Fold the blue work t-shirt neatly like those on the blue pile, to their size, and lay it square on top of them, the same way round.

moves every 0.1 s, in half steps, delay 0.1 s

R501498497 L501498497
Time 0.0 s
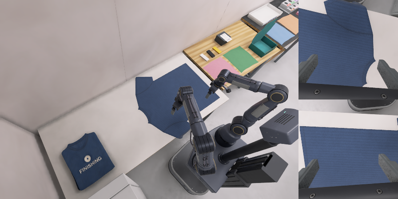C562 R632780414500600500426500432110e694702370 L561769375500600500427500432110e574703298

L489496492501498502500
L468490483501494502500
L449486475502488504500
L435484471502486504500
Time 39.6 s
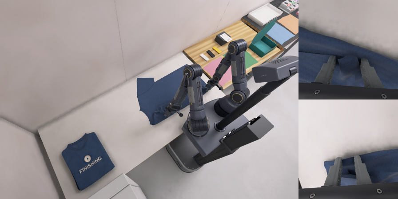C562 R652833453500600500418500443022e652696453 L551835394486598513434500425045e574703406

L499498498500500500490
hold
L501500497500500500490
L501500497500500500490
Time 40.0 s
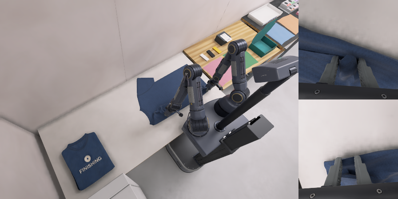C562 R652833453500600500418500443022e652696453 L551835394486598513434500425028e574703406

L501500497500500500490
L501498497500500500490
L501498497500500500492
L502498499501500502492
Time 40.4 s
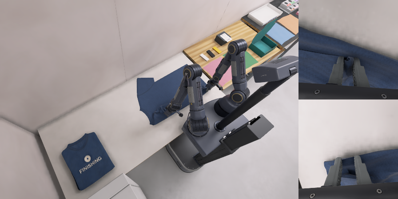C562 R652833453500600500418500443022e652696453 L551835393486598513434500425009e574703406

L502500499501500502495
L500500500500500500500
L499500498
hold
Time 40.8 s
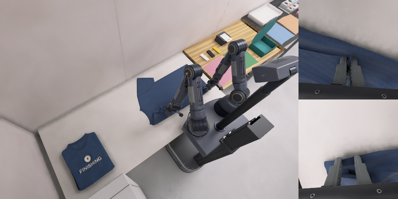C562 R652833453500600500418500443022e652696453 L551835394486598513434500425005e574703406

hold
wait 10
L500498500
L501498502
hold
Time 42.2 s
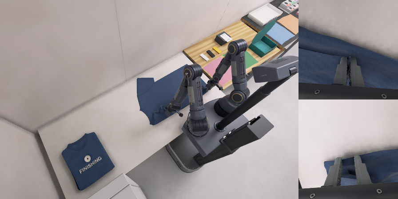C562 R652833453500600500418500443022e652696453 L551835394486598513434500425004e574703406

hold
hold
R500498500 L497494499499500498500
R497498504 L496488502497502495500
R495498507 L493480508494502492500
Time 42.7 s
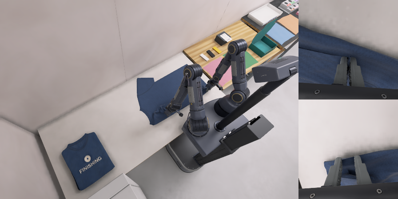C562 R652833454500600500418500443022e652696453 L551835394486598512434500425004e573702405

R494498510 L490474512490502489500
R493500513 L488468515489504488500
R490500515 L482464521486506487500
R489500517 L478462523485506485500
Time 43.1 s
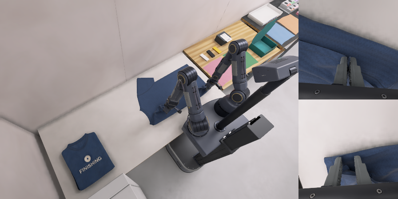C562 R650833456500600500418500443022e653696454 L550830397494600506432500427004e559693388

R490498519 L476460524484504483500
R489498522 L481462524484506482500e439518439
R489500522 L483464527481506481500
R489500522 L483472527480506479500
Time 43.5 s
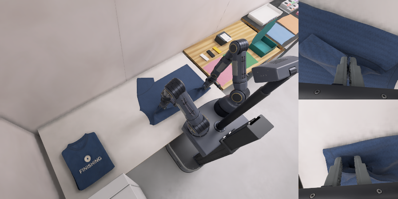C562 R648833460500600500418500443022e655696455 L545822402505600495429500429004e541694369

R489500522 L482478530480506479500
R487498523 L482482530478506480500
R487500523 L479486529478506480500
R488500524 L479494529478508480500
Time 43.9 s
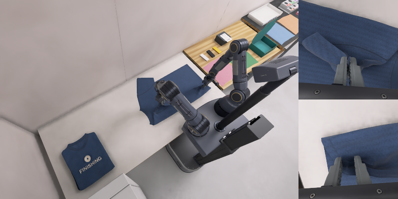C562 R645833465500600500418500443022e656697456 L541817408519596480426500432004e535700370

R486500525 L477502530478508480500
R488500524 L479510529477506483500
R487500523 L481514528478506484500
R489498522 L480518526480506483500
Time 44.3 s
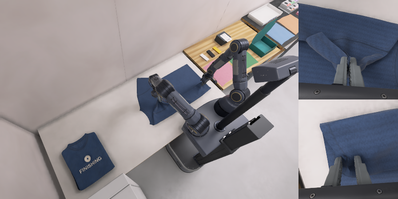C562 R642833470500600500418500443022e658698458 L536817415531588464423500436004e530711380

R488498520 L480524526480506483500
R488500520 L482528525480506483500
R488500520 L483530524481506485500
R491500518 L484530522483506489500
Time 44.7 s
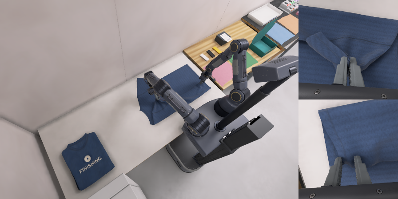C562 R640833475500600500418500443022e658700460 L532822421539577450421501439004e528728392

R492498515 L487526518485506490500
L494516510490504494500
L498506501
hold
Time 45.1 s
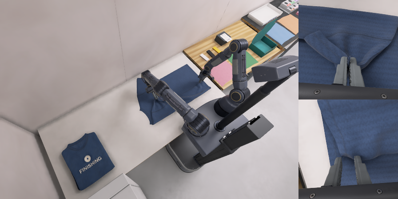C562 R638833479500600500418500443022e659701461 L529827425543568440419500442004e530743400

hold
R500500500
hold
hold
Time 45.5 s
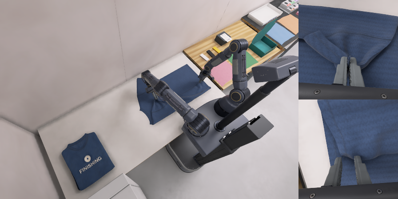C562 R638833479500600500418500443022e659701461 L529827425542568440418500442004e530743400

hold
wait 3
R498492501 L504486491504502503500
R496482505 L510474485506504503500
R495468507 L515466481507504505500
